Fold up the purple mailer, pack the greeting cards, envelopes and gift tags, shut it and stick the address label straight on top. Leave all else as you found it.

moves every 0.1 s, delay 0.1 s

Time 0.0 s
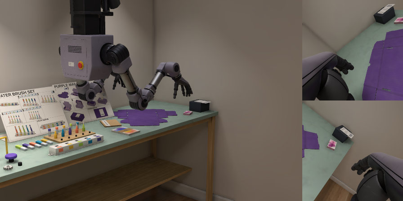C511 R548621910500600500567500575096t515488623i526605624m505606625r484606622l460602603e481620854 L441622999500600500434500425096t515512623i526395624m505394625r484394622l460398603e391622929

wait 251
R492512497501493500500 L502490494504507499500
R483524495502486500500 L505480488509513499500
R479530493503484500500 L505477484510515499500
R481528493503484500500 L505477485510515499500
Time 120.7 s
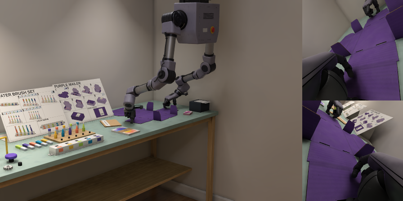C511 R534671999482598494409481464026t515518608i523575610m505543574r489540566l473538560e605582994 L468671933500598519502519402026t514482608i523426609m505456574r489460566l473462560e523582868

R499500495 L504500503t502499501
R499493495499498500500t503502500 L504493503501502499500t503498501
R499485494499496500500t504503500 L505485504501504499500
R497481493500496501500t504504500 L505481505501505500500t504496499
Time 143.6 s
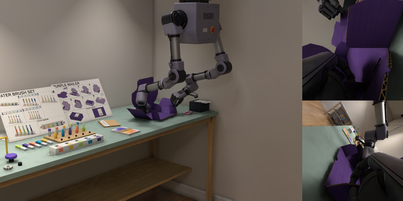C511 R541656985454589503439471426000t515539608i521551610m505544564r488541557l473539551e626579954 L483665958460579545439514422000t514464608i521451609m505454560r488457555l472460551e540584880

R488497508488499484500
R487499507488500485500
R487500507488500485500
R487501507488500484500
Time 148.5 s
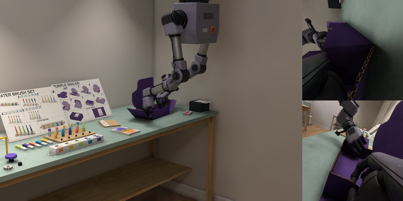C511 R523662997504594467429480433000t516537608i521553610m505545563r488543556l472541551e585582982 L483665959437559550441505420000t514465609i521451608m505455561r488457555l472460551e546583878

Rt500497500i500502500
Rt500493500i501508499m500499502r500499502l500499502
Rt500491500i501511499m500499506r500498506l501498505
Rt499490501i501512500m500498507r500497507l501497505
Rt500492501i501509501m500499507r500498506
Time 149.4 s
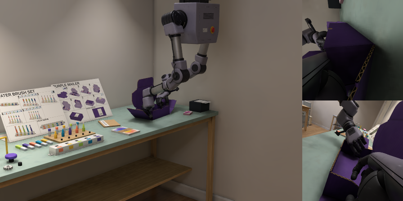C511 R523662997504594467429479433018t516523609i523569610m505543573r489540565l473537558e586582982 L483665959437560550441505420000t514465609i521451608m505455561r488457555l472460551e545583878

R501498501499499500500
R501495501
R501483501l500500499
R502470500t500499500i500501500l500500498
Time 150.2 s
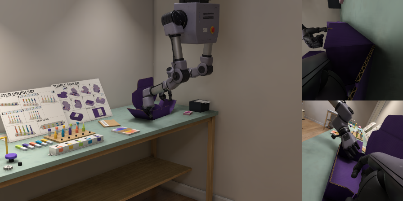C511 R529648999500596473422483440028t516517609i523575610m505544574r489540566l473538560e597584977 L483665959437559550441505420000t514465609i521451608m505455561r488457555l472460551e545583878

R528484517510516501500t500489512i501510512
R527485517510516501500t499491511i500506510
R526486517510516501500i500505507
R526486515510516501500t500498503
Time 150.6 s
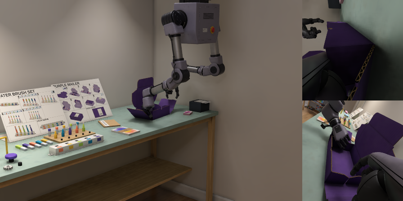C511 R541641999494599489409490459047t515504623i524588624m505544574r489540566l473538560e617583972 L483665959437560550441505420000t514465609i521451608m505455561r488457555l472460551e545583878

R517490510507511500500i500501501
hold
hold
hold
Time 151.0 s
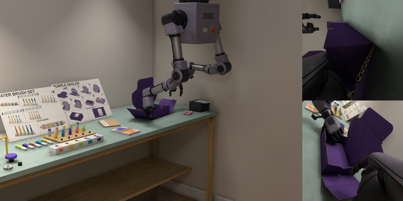C511 R546638999493600498405493470049t515503624i524589626m505544574r489540566l473538560e628580969 L483665959437559550441505420000t514465609i521451608m505455561r488457555l472460551e545583878

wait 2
Ri500501500
Rt500497500i500504500m500500508r500499503
Rt500492500i501510500m500509529r501497518l501497510
Rt500488499i501512499m500537546r499519545l500505534
Rt500488498i501511498m500559539r496553551l494535547
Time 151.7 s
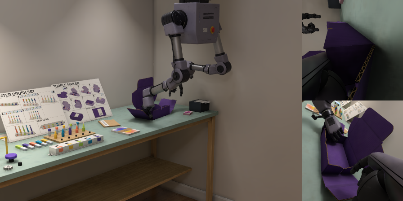C511 R546638999493600498405493470060t515498624i525597626m505547595r489537579l474535567e628580969 L483665959437559550441505420000t514465609i521451608m505455561r488457555l472460551e545583878

Rm500544520r495566533l488561531
Rm500525502r496547509
Ri500501500m500511499r498518498l494528496
Rr499506498l497512496
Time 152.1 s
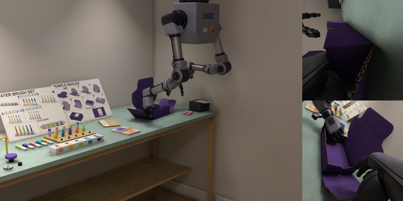C511 R546638999493600498405493470096t515488623i526605624m505601625r484603623l462593607e628580969 L483665959437559550441505420000t514465609i521451608m505455561r488457555l472460551e545583878

hold
Rl499503498
hold
R502500502t500503501i500497501m500497500r500497500l500500501 Lt504483491i499512492r500500501
R508500512501500497500t500502501l500501500 Lt506475484i499518485m500501503
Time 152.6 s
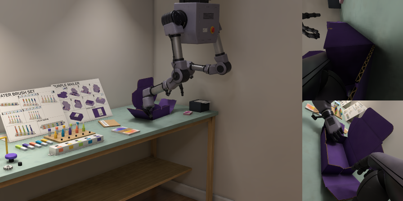C511 R546638999493600498405493470096t515488623i526606624m505606625r484606621l461599605e628580969 L483665959437559550441505420000t514465609i521451608m505455561r488457555l472460551e545583878

R514501524502500493500t500505502i500496501r500498500l500499501 Lt507472481i499521481m500500502
R518504531502500495500t500505502m500499501r500497500 Lt507471480i499522480
R519510531i500498500m500497500l500501499
R514525521i500499500m500499500r500495500l500501500
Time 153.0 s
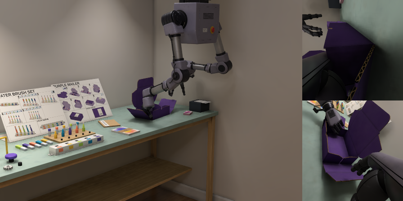C511 R552639999499600500405499470094t515493625i525601625m505603625r484602621l461597606e632579978 L482665959437559550441505420000t514465609i521452608m505455561r488457556l472460551e546583878

R502538507500499500500t500509502i500495501m500497500r500495500l500499501 Lr500500499
R489539489499493503500t500499499i500499500r500499500l501498501 L501506498
R478532478498487506500t500500499i500496500m500495500r500497500l501496502
R475518474498484506500t500498498m500495500r500495500l501496502
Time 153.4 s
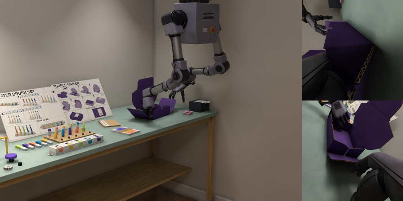C511 R551654999496600499407496463087t515497625i525598626m505600625r485598622l462595607e628580982 L483665959437559550441506419000t513465609i521452608m505455561r488457556l472460551e545583877

R474506474497483506500t500503499i500496499m500495500l501496502
R478497478496484506500t500504500i500496500m500495500r500495500l501496501
R480493482495484507500t500506500i500496500m500495500r500495500l501496501
R481493483495484506500t500506500i499494500m500497500r500495500l501497501
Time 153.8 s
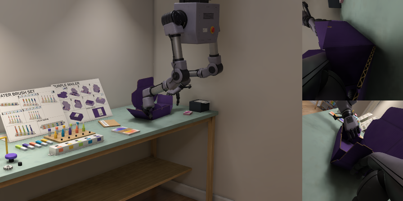C511 R541656999487599492420485442076t515500624i525593625m505588626r485591621l463588609e616583980 L482665959437559550441505419000t513465610i521452608m505455562r488457555l472460551e545583877

R479493481495483505500t500505500m500499499r500495500l500499500
R481487483495483504500t500505500i500495500r500496500l500499499
R485480487495484503500t500505500i499495500m500498500r500495500l500499499
R485485483494490503500t500505500i499495500m500499500r500496500l500501499
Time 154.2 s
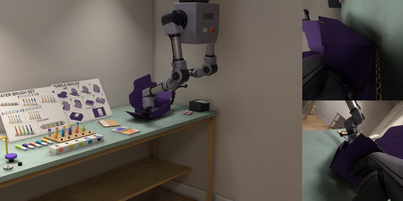C511 R532651999482596480439473426063t515506624i524586625m505583625r486585621l465582611e606584983 L482665958437559550441505419000t514467610i521452608m505455563r488457555l472460551e545583877

R485495480495497503500t500505500i500495500m500498500r500495500l500502498
R487505480497500501500t500505500i500495500m500498500r500496500
R488511481t500505500i500495500m500502501r500496500l499506498
R488514480t500505500l499506499
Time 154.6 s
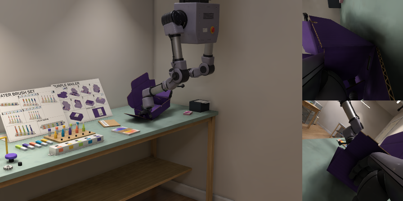C511 R527649999479594473444465425047t515512624i523578625m505569624r487576621l464583610e601584982 L482665958437558551441505420000t514469611i521453608m505454563r488457555l472460551e545583877

R488517480501500499500t500507500i500498500m500506502r500502501l500499500 Lt506466478
R489516484505500500500t500503500i500500501m500509502l502492499
R489514487508499502500i500501500m500512502r500505501l502492499
R489514489511500505500m500516502r499508501l501495500 L507506500500501500500t507464476
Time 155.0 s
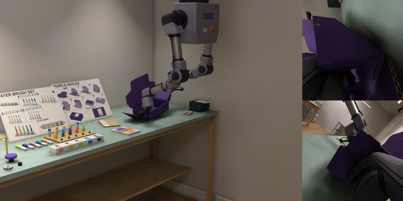C511 R524654998475594475445465424037t515518624i523574626m505565623r487570621l465578609e598584979 L481664959436558550441505420003t514472612i521453609m505455563r488457555l472460551e544583877

R488514491514501507500t500501500i500501500m500517503 L508505501500501501500
R489513493516501508500t500501500m500518503r499508501 L509504502500501501500
R488512495516501507500t500502500i500499500m500510502r500503500l500498500 L509502502501500501500
R488512496517502507500t500502500m500505501r500500499 L508501502501500501500
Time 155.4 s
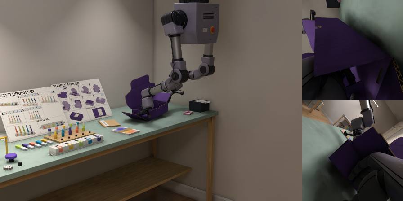C511 R521659999461592491449471419039t515519624i523576625m505569625r487574622l466576610e600585975 L480664958435556551440504420004t515473613i521453610m505455563r488457555l472460551e544583876

R489510497518504507500t500509499i500495499m500499500r501494499l501493500 L508500503501501501500
R490507497519504506500t501523495i499488498m500494499r501494500l501493500
R491505497520504505500t503537486i498480495m500491497r501494500l501494500
R492505498518505504500t505539481i498477493m500490497r501494500l501495500
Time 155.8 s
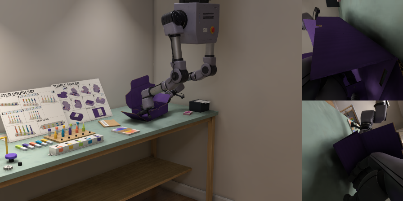C511 R518661999448585511451481415014t516535622i522566624m505561623r487569622l467569610e602585970 L480664958434554552441504420005t516473613i521452610m505455563r488457555l472460551e544583876

R493506500515506505500t504527486i499482494m500493498r501493500l501494500
R493506501514505506500t502513494i499487496r501493500l501493500
R493506502514505506500t501507498i499488497m500500501r501493500l501493500
R493506502513505506500t500502500i499491498m500501502r501494500l501494500
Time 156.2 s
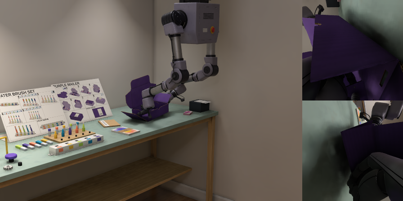C511 R516662999440574529448490415000t517553616i522558623m505550621r488561622l469561610e605584964 L481664958434555551441504419004t516473613i521453610m505455563r488457555l472460551e544583876

R494505501512505506500t499496502i500495499m500503502r500495500l501495500
R496504501508504503500t499490504i500499501m500504503r500495500l501496500
R498504500t498485505i500502501m500506503l501497500
R498503500t498487505i500502501
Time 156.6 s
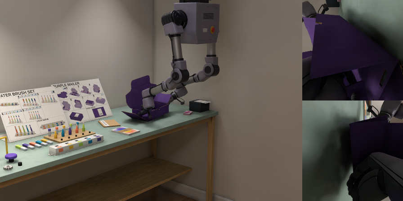C511 R514663999435565539445495417000t517548618i521558625m505548622r489554622l470555610e606584963 L481664958434555551441504419004t516472613i521453610m505455563r488457555l472460551e544583876

R499503500i500501500
R499502500t500504499i500496499m500504501
Rt502523490i499487495m500499499
Rt505537479i498479491m500495497
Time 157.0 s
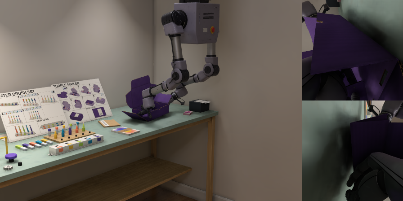C511 R514664999435565540445495417000t515540621i521557624m505549623r489553622l470554610e606584963 L481664958434555551441504419004t516472613i521453610m505455563r488457555l472460551e545583876

Rt504530482i499484492
Rt503519489i499488495m500498498r500499500l500499500
Rt502511494i499492497m500499499l500498500
R499501500t500503498i500496499m500501501r500498500
R502501504t499495501i500500501m500503502r500499500
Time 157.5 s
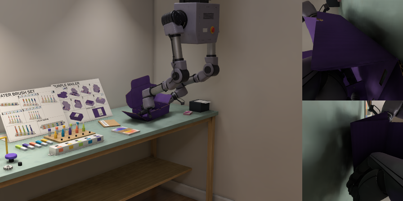C511 R514664999435565540445496417000t516549619i521555624m505548622r489552622l471553610e606584963 L481664958434555551441504419003t516472612i521453610m505455563r488457555l472460551e545583876

R505501509t499490503i500503502m500505503
R505500511
R505499511i500502500
R506499511t499500500i500498499m500503501 Li499519483
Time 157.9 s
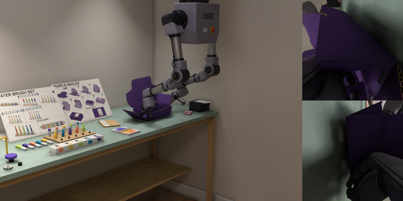C511 R517664999436565540445497417000t516541621i521558626m505549624r489551622l471552610e607584965 L482663959434555551441505419000t515470612i521454607m505455563r488457555l472460551e545583876

R507500511t502520492i499488495m500498498
R507500512t505534481i498480491m500492495
R506500510t505532480i499482490m500491494
R504500506t504521488i499487494m500493497
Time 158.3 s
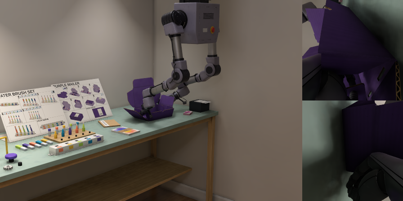C511 R519664999436565541444497417000t515548619i521554624m505551624r489551622l471552610e610584968 L482663959435555552441505420000t515468611i521455607m505455563r488457555l472460551e545583877

R502500502t502512493i499492496m500495498
Rt501504497i500496498m500498499
Rt500497500i500500501m500499500
R503498499499502500500t499489503i500504502m500502501
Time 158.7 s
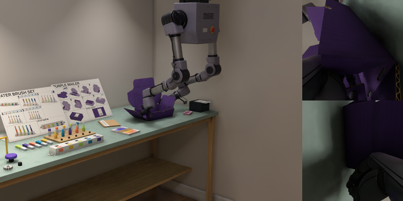C511 R520664999436565541444497417000t515548619i521555624m505551624r489551622l471552610e610584969 L482663959435555552441505420000t515468611i521455607m505455563r488457555l472460551e545583877

R509494498496506500500 Li499518485
R515491498493509500500i500502501
R517491497491509499500t501510497i499493498m500497499
R518486496490508498500t504528487i499484493m500492496
